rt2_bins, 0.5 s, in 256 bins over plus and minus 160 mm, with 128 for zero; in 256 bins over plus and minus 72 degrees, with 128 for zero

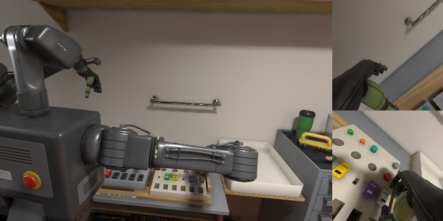R 476 -431 62, 0 0 -100, 99 11 0, 27, tips 16 18 107, 16 75 108, 6 43 74, -10 40 66, -21 39 60. L 529 147 427, 0 0 -100, -100 0 0, 96, tips 15 12 123, 21 -106 124, 4 -106 125, -13 -107 122, -28 -104 102. Base. Camera -393 -434 681, 93 20 -31, 22 -98 3

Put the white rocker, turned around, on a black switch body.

0 129 128 115 128 128 129 184 128 128 128 128 128 128 128 128 128 128 128 128 128 128 128 128 128 128 128 128 128 0 128 128 128 128 128 128 128 128 128 128 128 128 128 128 128 128 128 128
